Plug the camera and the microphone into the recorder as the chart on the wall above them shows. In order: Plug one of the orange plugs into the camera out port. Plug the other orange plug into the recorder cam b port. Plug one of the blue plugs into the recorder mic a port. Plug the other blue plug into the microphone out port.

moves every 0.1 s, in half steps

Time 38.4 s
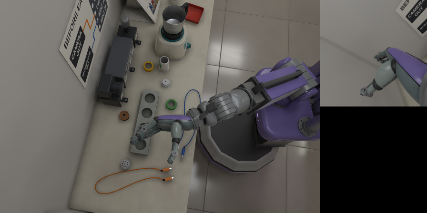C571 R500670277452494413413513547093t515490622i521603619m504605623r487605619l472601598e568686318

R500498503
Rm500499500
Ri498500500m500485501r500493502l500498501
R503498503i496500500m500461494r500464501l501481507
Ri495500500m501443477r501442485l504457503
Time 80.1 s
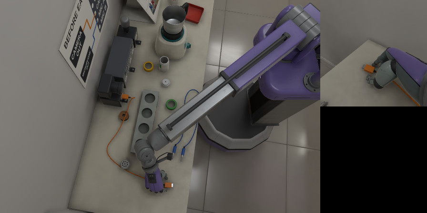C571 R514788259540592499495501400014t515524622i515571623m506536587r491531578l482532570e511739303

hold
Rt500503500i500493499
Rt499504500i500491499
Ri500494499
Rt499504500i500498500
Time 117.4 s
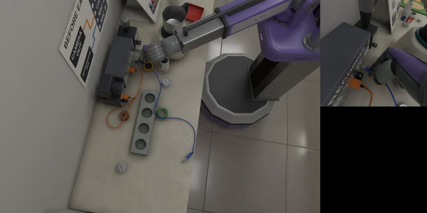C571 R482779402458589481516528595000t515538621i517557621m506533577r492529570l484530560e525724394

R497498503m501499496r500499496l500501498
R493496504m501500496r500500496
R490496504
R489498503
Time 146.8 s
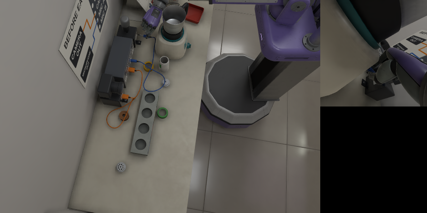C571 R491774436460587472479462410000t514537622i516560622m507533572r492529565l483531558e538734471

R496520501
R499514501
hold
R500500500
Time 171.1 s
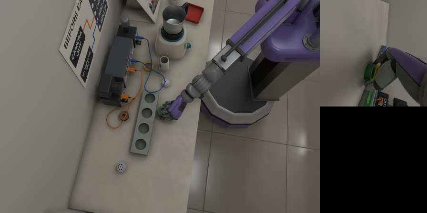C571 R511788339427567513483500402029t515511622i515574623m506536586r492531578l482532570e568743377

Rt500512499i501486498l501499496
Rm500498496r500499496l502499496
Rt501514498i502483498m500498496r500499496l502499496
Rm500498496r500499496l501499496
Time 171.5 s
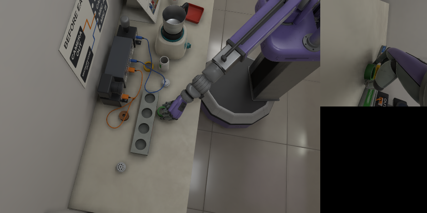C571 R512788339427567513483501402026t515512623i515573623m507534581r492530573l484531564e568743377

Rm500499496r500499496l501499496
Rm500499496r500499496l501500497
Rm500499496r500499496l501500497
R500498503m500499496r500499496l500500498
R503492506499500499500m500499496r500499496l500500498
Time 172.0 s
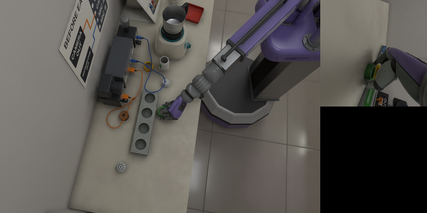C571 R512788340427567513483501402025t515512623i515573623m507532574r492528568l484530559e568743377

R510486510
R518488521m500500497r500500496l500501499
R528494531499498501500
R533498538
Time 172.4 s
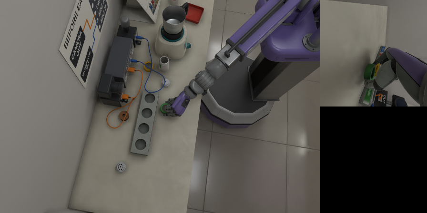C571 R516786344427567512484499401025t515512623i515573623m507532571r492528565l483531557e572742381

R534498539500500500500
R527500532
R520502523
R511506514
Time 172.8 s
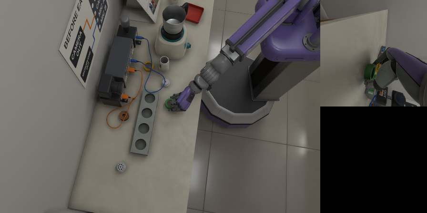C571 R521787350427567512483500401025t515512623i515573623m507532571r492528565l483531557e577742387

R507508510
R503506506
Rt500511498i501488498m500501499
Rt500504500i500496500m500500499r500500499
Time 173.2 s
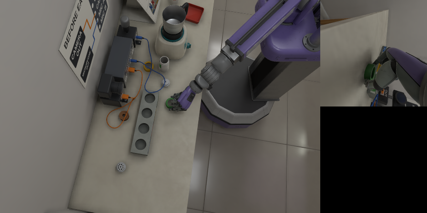C571 R522788350427567512483500401025t515512623i515574623m507532570r492528565l483531557e578743388

Rt500499500i500501500m500500501r499500500
Rm500500501r499500500
Rt500499500r500500499
Rt500499500i501500500r501500500
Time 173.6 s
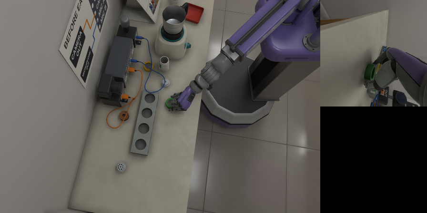C571 R522788350427567512483500401028t515511623i515575623m507532571r492528565l483531557e578743388

Rt500497500i500502500
Rt501494499i500508499m500500504r500500503l500500503
Rt501493499i500512499m500500507r499501506l499500505
Rt500494499i500510499m500502510l499501509
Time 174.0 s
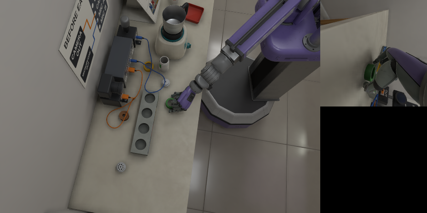C571 R522788350427567512483500401039t515504622i515585623m507532576r492529570l482531561e578743388

Rt500498500m500503509r500500505l500501506
Rt500501500m499503508r500501503l500501504
Rt500503500m499502505r500501503l500501502
Rt500503500r499501503l500501502
Rt500503500m500501501r499501503l500501502
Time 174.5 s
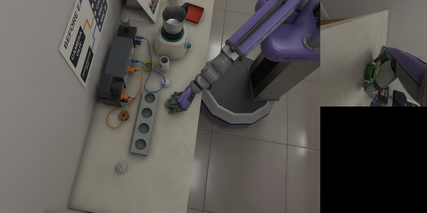C571 R522788350427567512483500401042t515505622i515589622m506536586r491530576l482532567e578743388

Rr500501503l500500504
Ri500499500
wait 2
R496482504
R493466504
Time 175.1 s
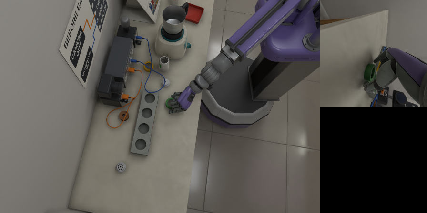C571 R521787350427567512483500401040t515507622i515587622m506536586r492531578l482532570e578742388

R493454501
R493450493
R496438476
R498428459
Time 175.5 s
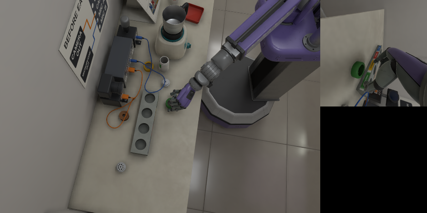C571 R520777348427567512483500401040t515507622i515587622m506536586r492531578l482532570e577733386

R500420449
R498418448
R498416448
R500416449
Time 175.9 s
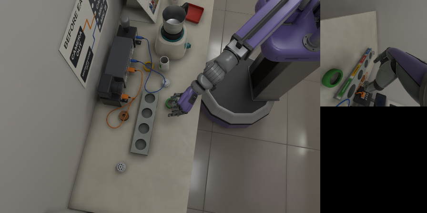C571 R520760337427567513483500401040t515507622i515587622m506536586r492531578l482532570e576720377

R500422452
R500430458
R500448469
R500464480
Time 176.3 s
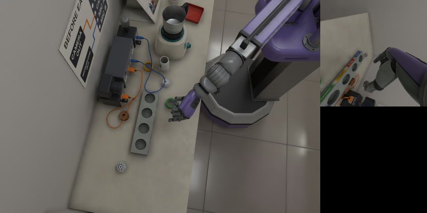C571 R519746328427567513483500401040t515507622i515587622m506536586r492531578l482532570e575709369

R500482492
hold
hold
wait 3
R500498500
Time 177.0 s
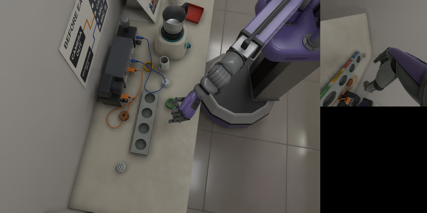C571 R519744327427567512483500401040t515507622i515587622m506536586r492531578l482532570e575708368

hold
hold
hold
hold
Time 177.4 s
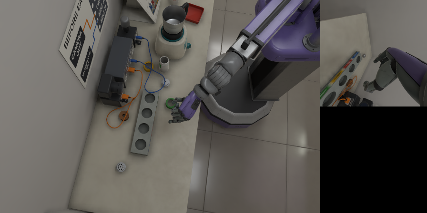C571 R519744327427567512483500401040t515507622i515587622m506536586r492531578l482532570e575707367

hold
hold
hold
hold
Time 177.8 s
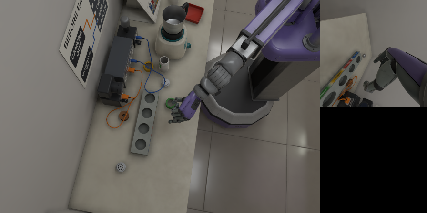C571 R519744327427567512483500401040t515507622i515587622m506536586r492531578l482532570e575707367

hold
hold
hold
hold
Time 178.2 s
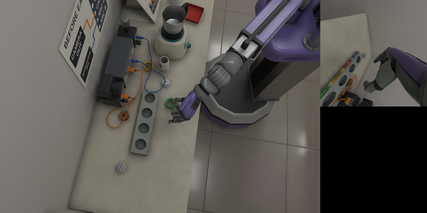C571 R519744327427567512483500401040t515507622i515587622m506536586r492531578l482532570e575707367

done
